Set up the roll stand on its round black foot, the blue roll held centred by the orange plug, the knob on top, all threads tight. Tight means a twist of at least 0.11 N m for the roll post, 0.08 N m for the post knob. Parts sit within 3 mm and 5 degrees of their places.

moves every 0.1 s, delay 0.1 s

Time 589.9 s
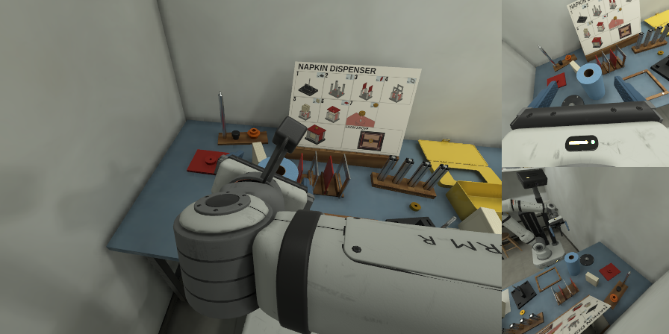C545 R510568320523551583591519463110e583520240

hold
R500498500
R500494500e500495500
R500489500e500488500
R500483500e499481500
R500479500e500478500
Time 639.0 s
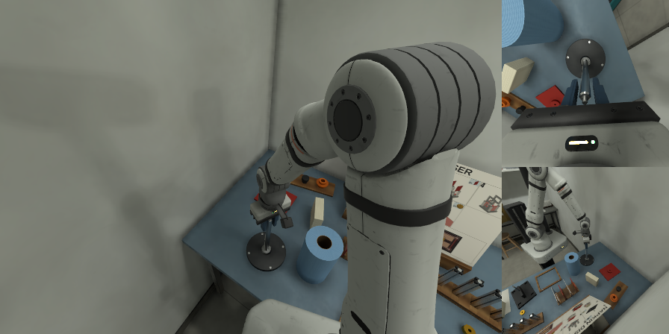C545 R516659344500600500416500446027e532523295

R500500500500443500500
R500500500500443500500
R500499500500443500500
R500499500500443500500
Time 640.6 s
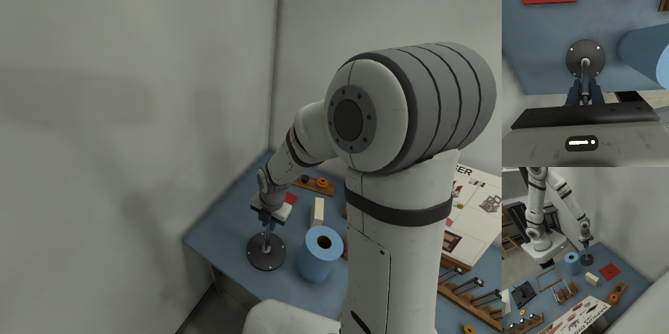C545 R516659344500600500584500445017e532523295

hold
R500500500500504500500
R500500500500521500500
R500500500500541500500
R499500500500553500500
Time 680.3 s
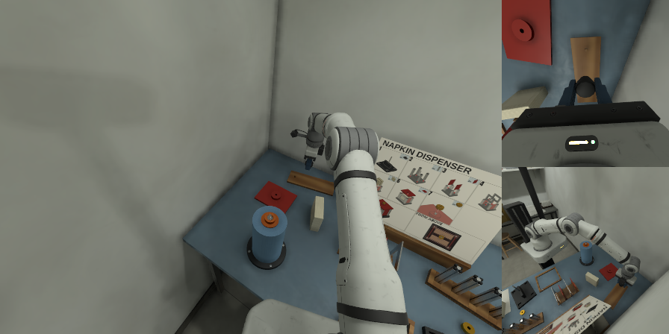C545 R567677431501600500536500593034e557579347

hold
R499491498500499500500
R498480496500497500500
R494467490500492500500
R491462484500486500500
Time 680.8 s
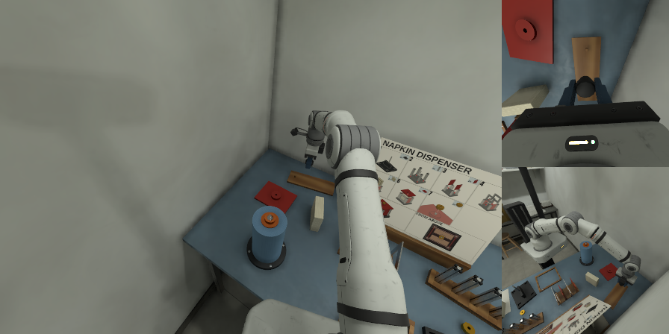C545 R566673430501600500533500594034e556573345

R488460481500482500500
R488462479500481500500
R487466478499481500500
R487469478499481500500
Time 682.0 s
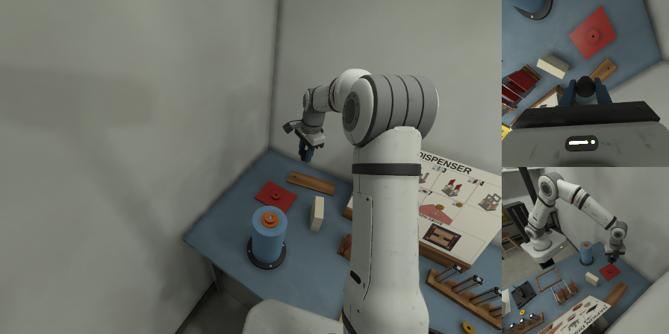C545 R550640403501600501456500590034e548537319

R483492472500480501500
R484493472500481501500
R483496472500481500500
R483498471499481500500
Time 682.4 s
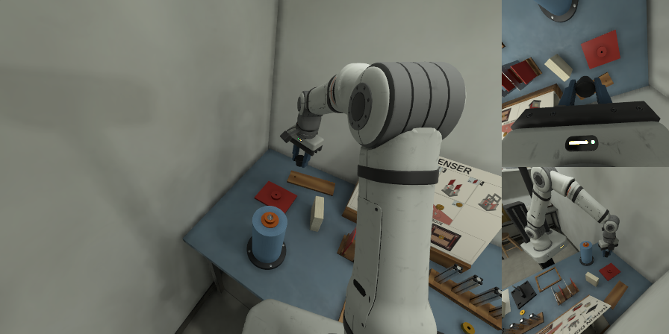C545 R544637394500600501435499576034e546532312

R482499471499480500500
R483499471499480500500
R482500470500480500500
R481500468500481500500
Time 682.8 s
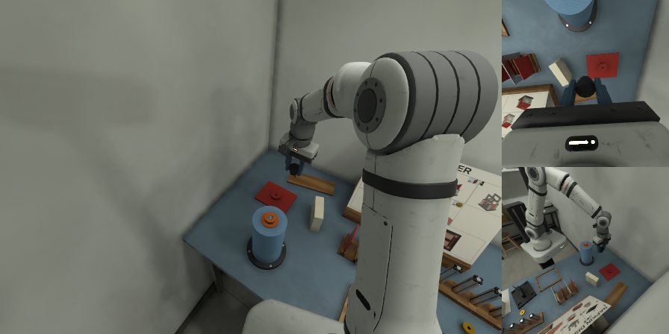C545 R536636380500600500415500553034e542525301

R480500467500481500500
R480499466499481500500
R479500464499480500500
R477500462500481500500
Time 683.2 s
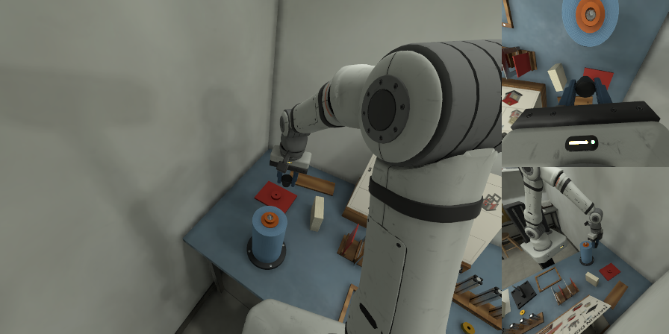C545 R528636367500600500404500528034e540521292

R476500460500482500500
R477500461500484500500
R482505469499490501500
R488509480
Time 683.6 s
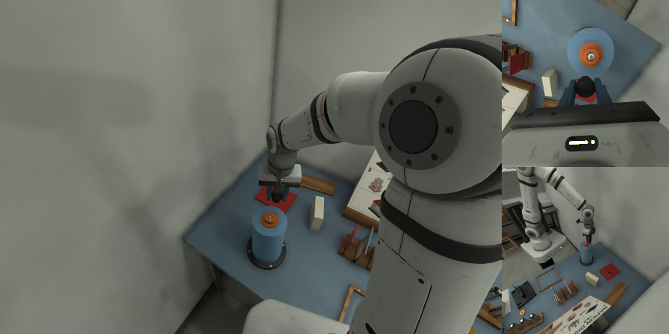C545 R520636353500600501400500506034e538518284

R494509491
R497506497
hold
R500501500
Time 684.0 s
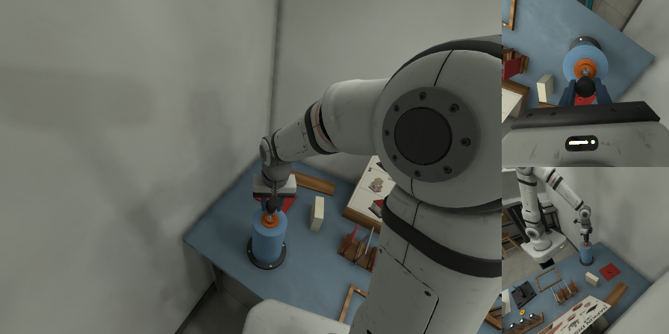C545 R516640348499600500400499503034e537517282

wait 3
R500500499
R500501497
R500503495
R499503494
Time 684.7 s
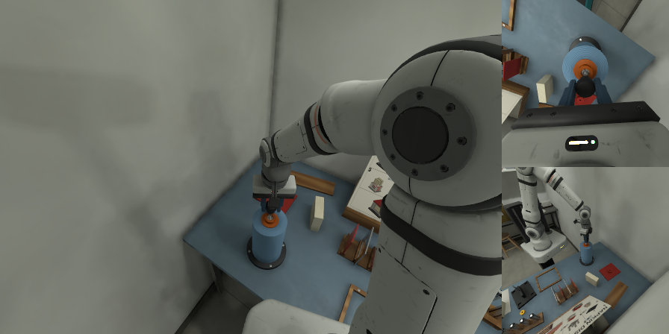C545 R516640347499600500400499503034e537517282

R499503495
R499503497
R500504499
R500504500
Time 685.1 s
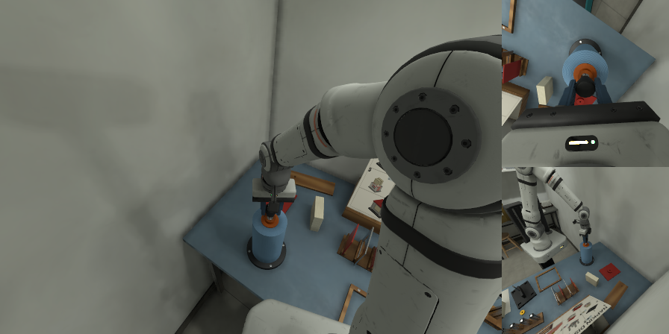C545 R516641346499600500400499503034e537517282

R500504500
R500504499
R500505499
R500505500
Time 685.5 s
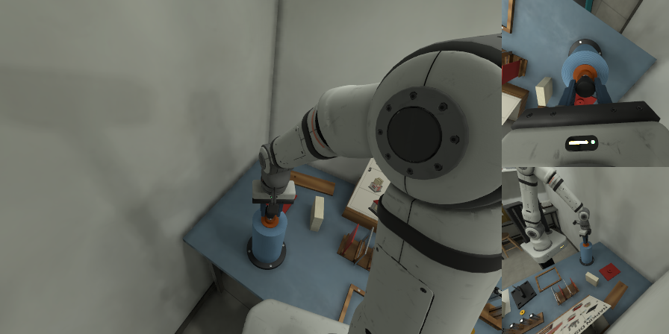C545 R516643345499600500400499503034e537518283

R500505500
R500505500
R500500500
hold
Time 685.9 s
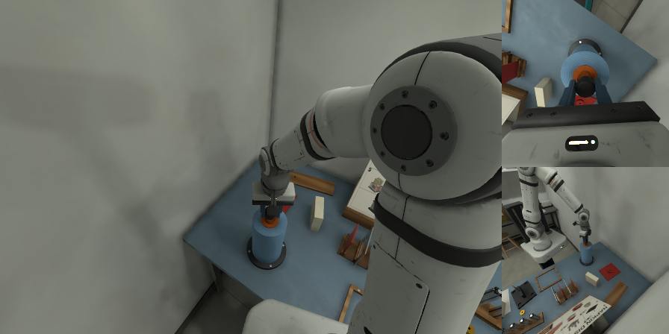C545 R516645346499600500400499503034e536518284

hold
hold
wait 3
R500501500500503500500
R500501500500521500500
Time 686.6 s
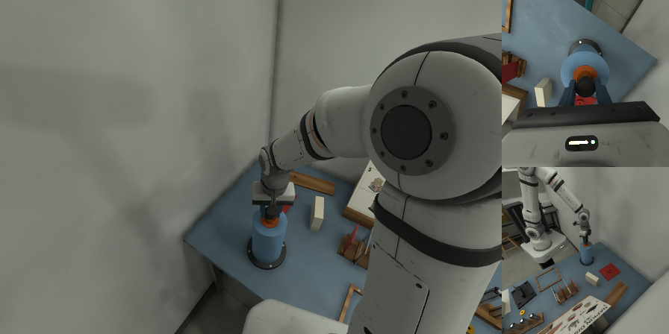C545 R516645346499600500400499503034e536518284

R500501500500541500500
R500501500500553500500
R500501500500556500500
R500501499500556500500
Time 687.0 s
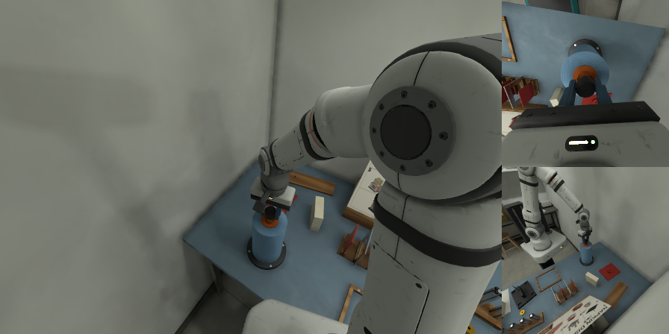C545 R516645346500600500412499547034e536518284

R501501499500556500500
R501501499500556500500
R501501499500556500500
R501501499500555500500
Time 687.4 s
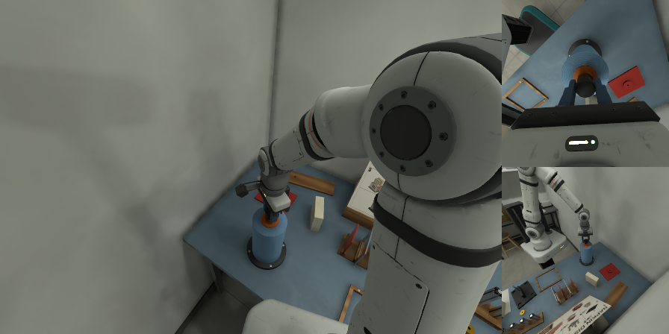C545 R516645346500600501470500595034e536518284

R501501499500555500500
R501502499500556500500
R501502498500554500500
R501501498500545500500
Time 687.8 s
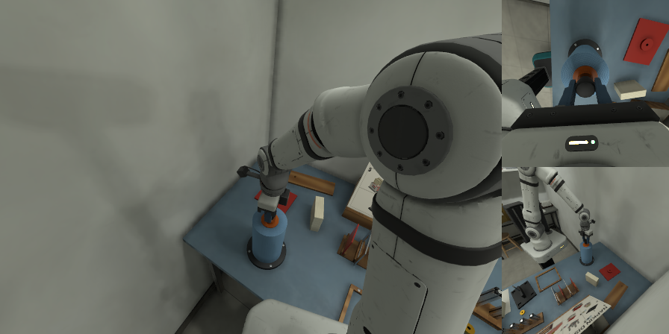C545 R516645346500600500544500590034e536518285

R501501498500534500500
R501501498500523500500
R501501498500515500510
hold
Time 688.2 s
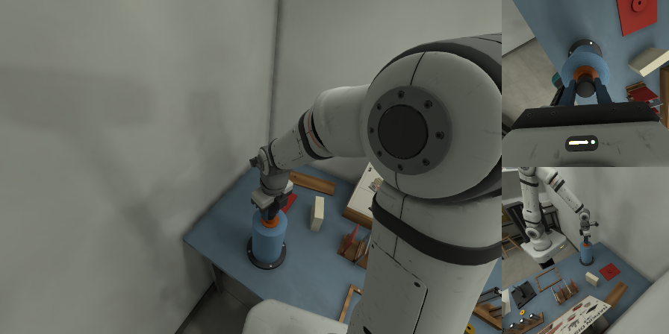C545 R516645346500600500584500555034e536518284

hold
hold
R500500500
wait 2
R500500500500478500500
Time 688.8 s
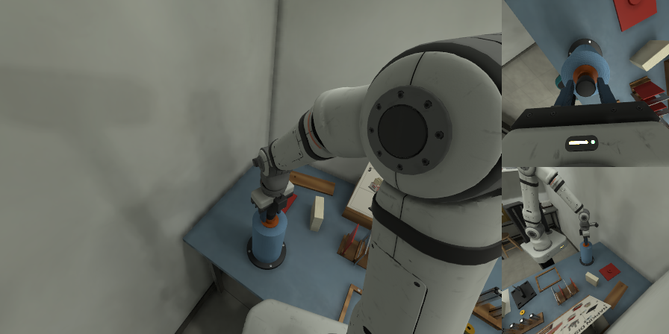C545 R516645345500600500586500552044e536518285

R500500500500455500500
R500500500500442500500
R500500500500441500500
R500500500500441499500
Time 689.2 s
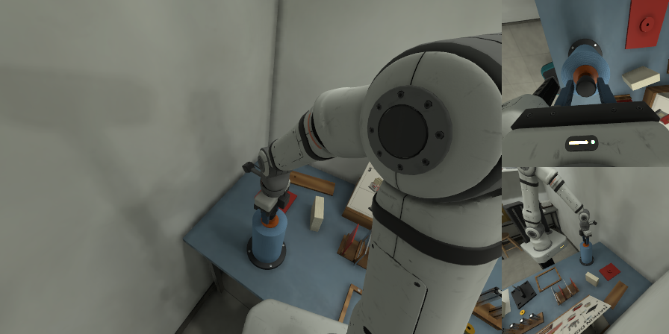C545 R516645345500600500551500586044e536518285

R500500500500441499500
R500500500500440500500
R500500500499440500500
R500499500500441500500
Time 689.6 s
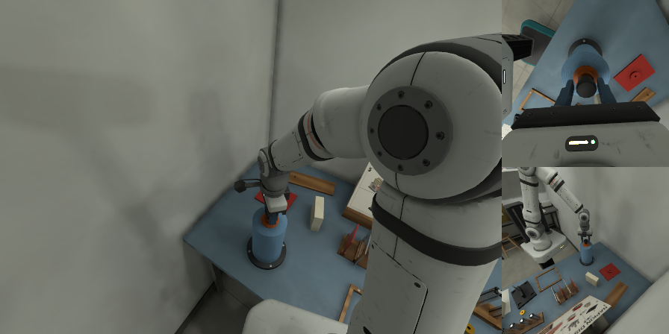C545 R516645345500600501461499592044e536518285

R500499500500441500500
R500500500500441500500
R500500500500441499500
R500500500500441499500
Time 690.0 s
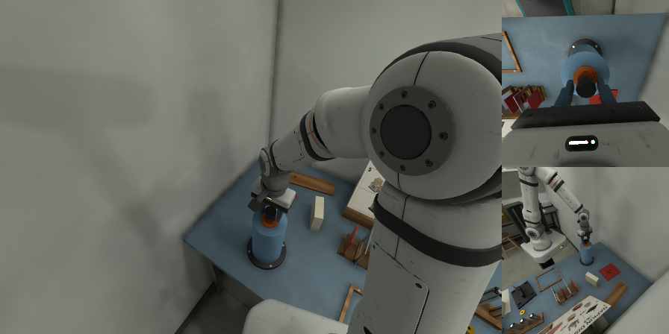C545 R516645345499600501406499534044e536518285

R500500499500441499500
R500500500499441500500
R500500500499441500500
R500500500500441500500
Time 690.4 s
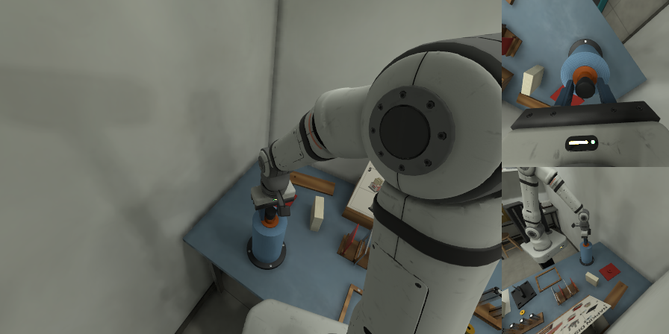C545 R516645345500600500407500463044e536518285

R500500499500440500500
R500499500500440500500
R500500500500441499500
R500500500500441499500
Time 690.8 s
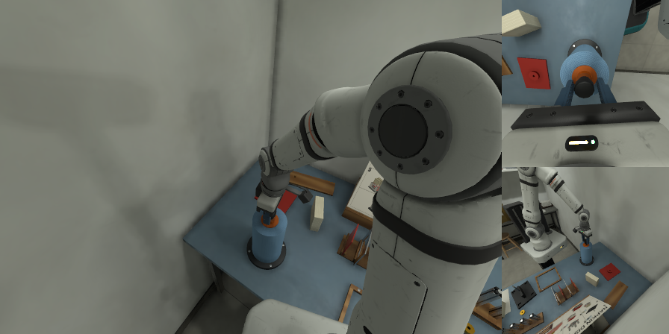C545 R516645345499600500464499407044e536518285

R500500499500441500500
R500500500500441500500
R500500500500441500500
R500500500500441500500
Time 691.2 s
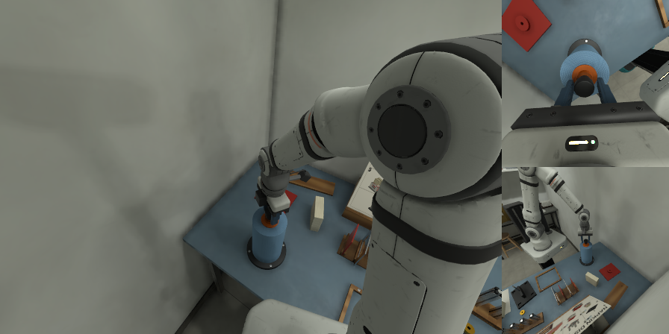C545 R516645345500600500544500410044e536518285

R500499500500441500500
R500500500500441500500
R500500500500444500500
R500500500500463500500
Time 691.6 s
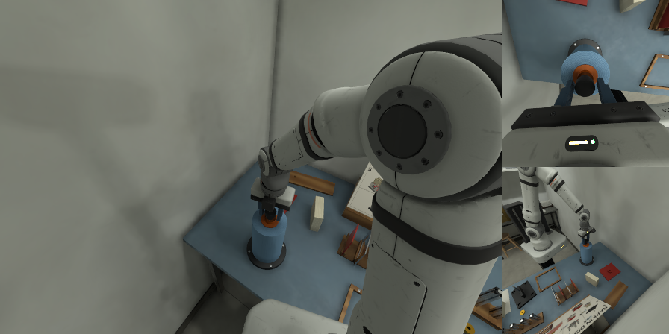C545 R516645345500600500596500472044e536518285

hold
hold
R500500500500500500486
hold
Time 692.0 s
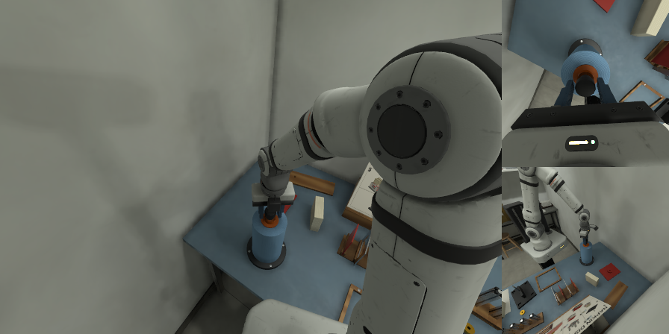C545 R516645345500600500600500504044e536518285

hold
hold
R500499500500504500500
R500500500500522500500
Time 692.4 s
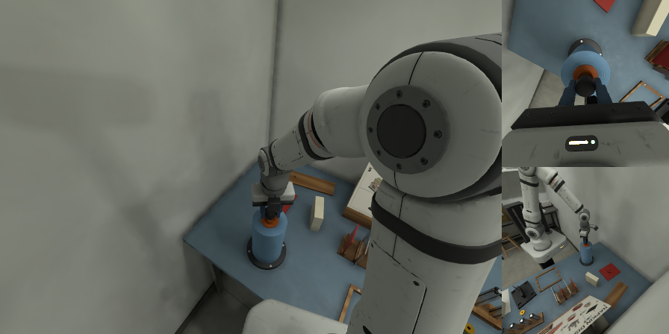C545 R516645345500600500600500504035e536518285

R500500500500542500500
R500500500500554500500
R500500500500556500500
R500500500500556500500
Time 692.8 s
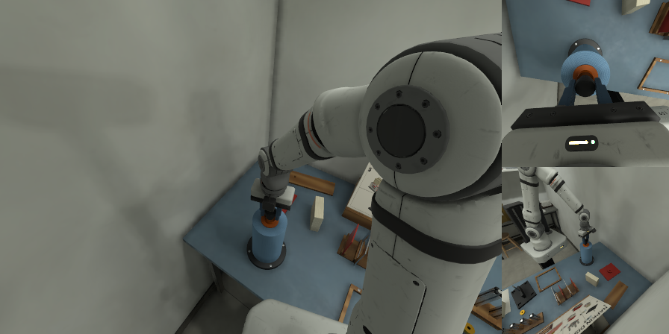C545 R516645345500600499590500457035e536518285

R501500500500557500500
R501500499500557500500
R501500499500557500500
R501500499500556500500
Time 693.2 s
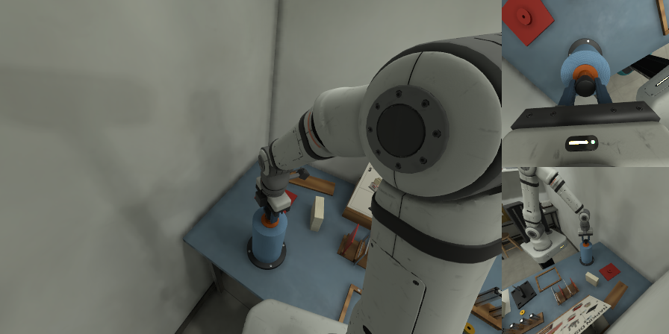C545 R516645345500600500533500406035e536518285

R501500499500556500500
R501500499500556500500
R501500498500557500500
R501500498500557500500
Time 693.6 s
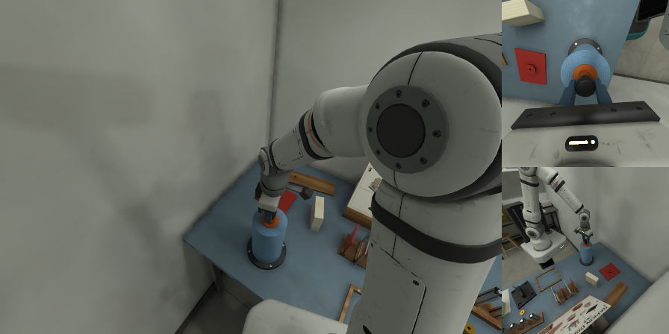C545 R516645346499600500457500410035e536518285

R501500498500556500500
R501500498500556500500
R501500497500556500500
R500500497500557500500
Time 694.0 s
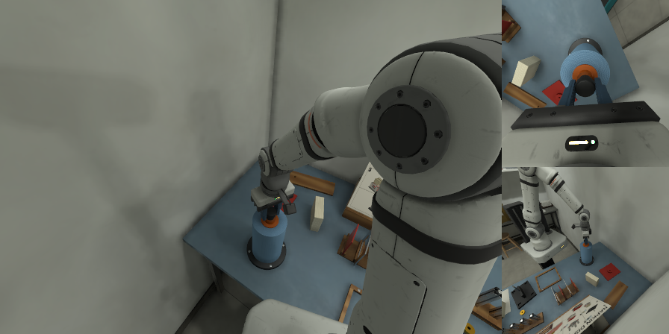C545 R516645346499600501406500467035e536518285

R500500497499557500500
R500500497499556500500
R500500497500556501500
R499500497500556501500
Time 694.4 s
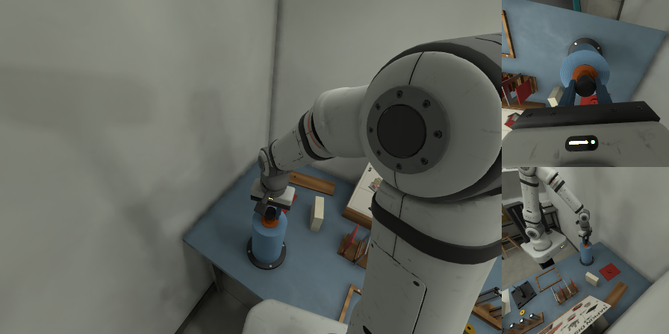C545 R516645346500600501410500543035e536518285

R499500497500556501500
R499500498500556500500
R499500498500557500500
R499500498500557501500
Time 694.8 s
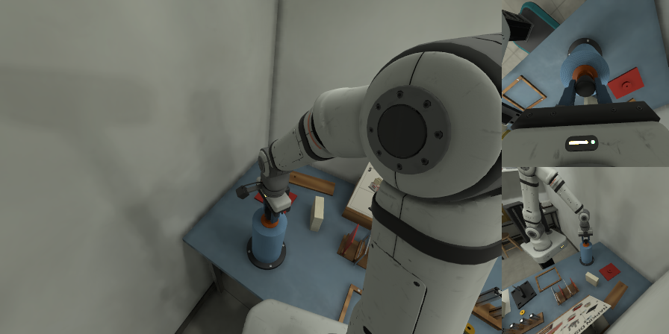C545 R516646346501600501467500594035e536518285

R499500498500556501500
R499500499500556501500
R499500499500555500500
R499500499500545500500
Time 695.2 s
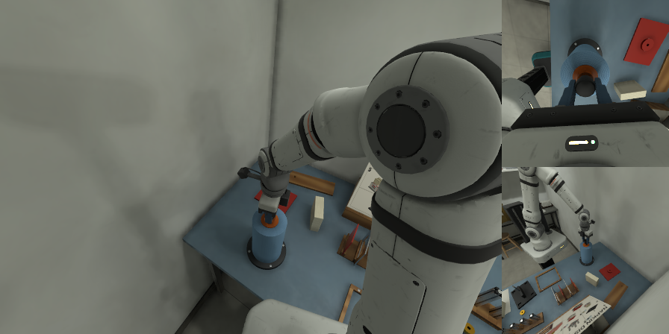C545 R516646345500600500543500590035e536518285

R499500499500534500500
R499500499500522500500
R499500500500514500510
hold
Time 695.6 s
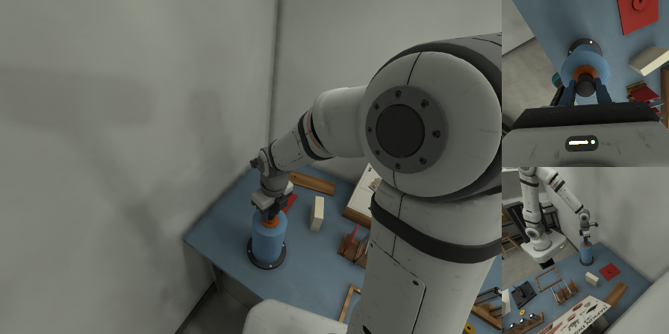C545 R516646345501600500582500557035e536518285

R499500500500502500500
hold
hold
hold
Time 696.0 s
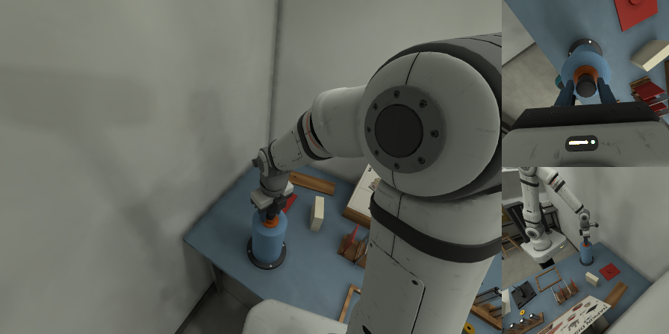C545 R516646345501600500585500552045e536519285

R501499500500477500500
R501499500500454500500
R500500500500442500500
R500500500500441500500
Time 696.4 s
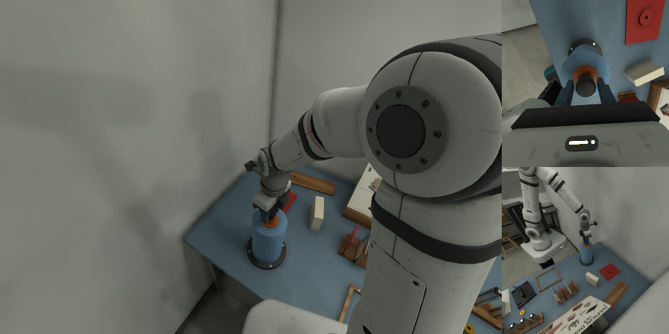C545 R516645345500600500550500587045e536518285

R500500500500441500500
R500500500500441500500
R500500499500441500500
R500500500500441499500
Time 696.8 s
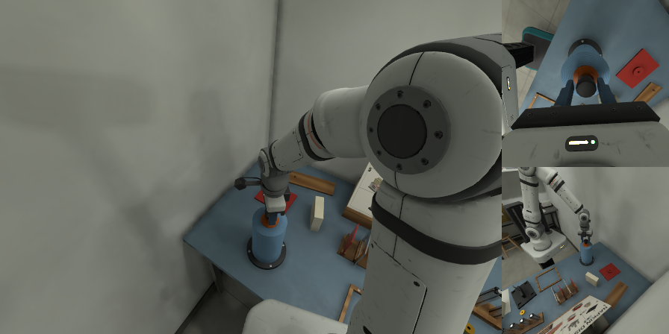C545 R516646345500600500470500595045e536518285

R500500500500441499500
R500500500500441500500
R500500500499441500500
R500499500500441500500
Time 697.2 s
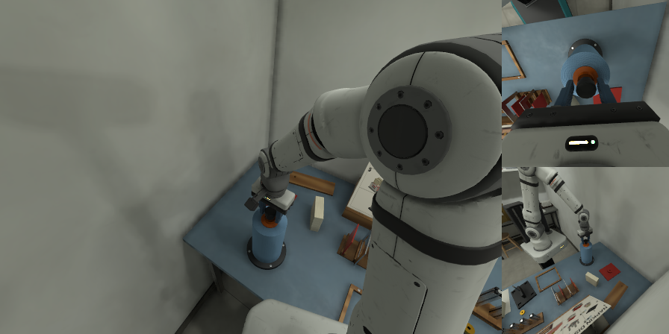C545 R516646345500600501415499552045e536518285

R499499500500441500500
R500500500500441500500
R500500500500441499500
R500500500500441499500
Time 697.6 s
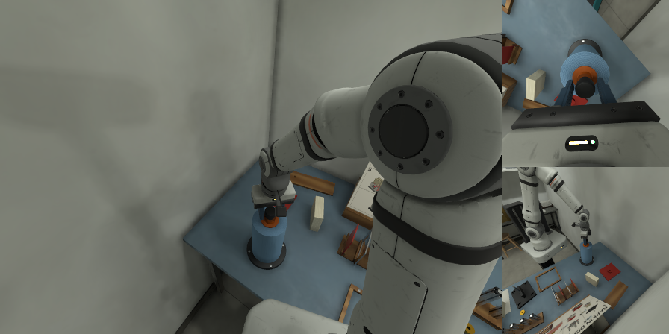C545 R516646345499600500407500463045e536518285

R500500500500441499500
R500500500500441500500
R500500500500441500500
R500499500500441500500
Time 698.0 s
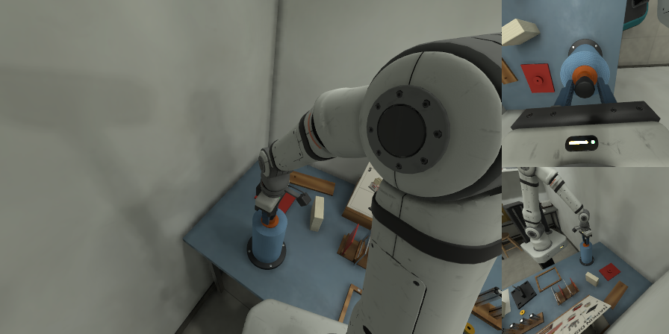C545 R516646345499600500454500411045e536518285

R500500499500441499500
R500500500500441499500
R500500500500441499500
R500499500500441500500
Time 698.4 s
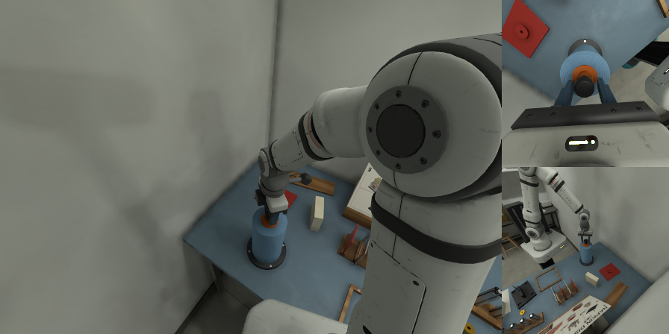C545 R516646345500600500544500410045e536518285

R500500499499441500500
R500500499499441500500
R500500500500441500500
R500500500500445500500
